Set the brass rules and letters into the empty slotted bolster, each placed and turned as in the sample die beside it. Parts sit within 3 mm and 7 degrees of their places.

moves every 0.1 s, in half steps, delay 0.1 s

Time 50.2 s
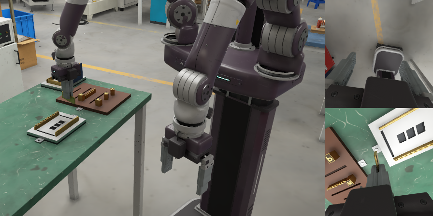C528 R420647537500600501444501417004e455530541 L519627403500600500428500569094e549516436

R508530454498464500500
R506542476498480500500
R502538490
R502526498
R502512500
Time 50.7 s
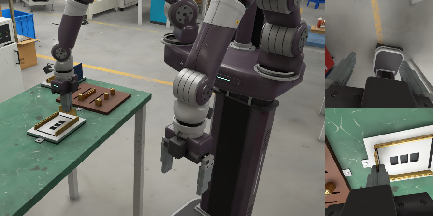C528 R421656530501600500460501408004e453537536 L519627403500600500428500569094e549516436

hold
hold
hold
R502502502
R500506502
R500508500
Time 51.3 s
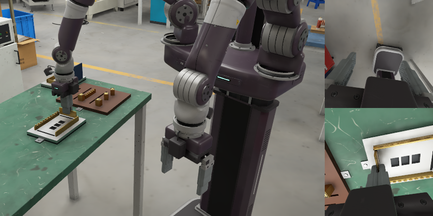C528 R421657530501600500460500408004e452538536 L519627403500600500428500569094e549516436

R502508500
R504510500
R502510500
R502508500
R502506500
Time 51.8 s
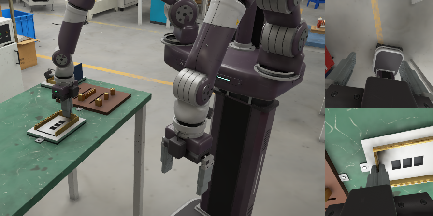C528 R421661530501600500460501408004e451541536 L519627403500600500428500569094e549516436

R502504500
hold
hold
R502500500500500500514
hold
hold
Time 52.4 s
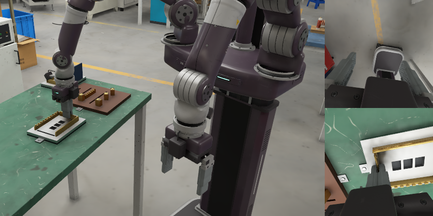C528 R421661530500600501460501408018e451542536 L519627403500600500428500569094e549516436

hold
R502488502
R502474502
R504458506500504500500
R506442514500512500500
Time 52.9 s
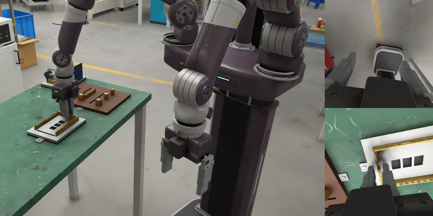C528 R421658530500600500460501408018e452538537 L519627403500600500428500569094e549516436

R510442534500528500500
R516460556500550500500
R520482576500566500500
R520494588500576500500
R522498594500582500500
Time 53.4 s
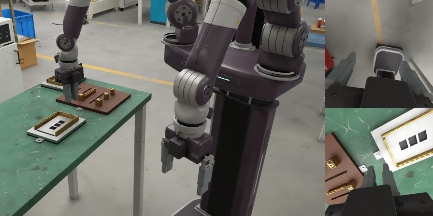C528 R424648543500600500427500431018e456529547 L519627403500600500428500569094e549516436

R524498594500584498500
R524498594500582498500
R524498596502582500500
R524500592502580500500
R522502584502574500500
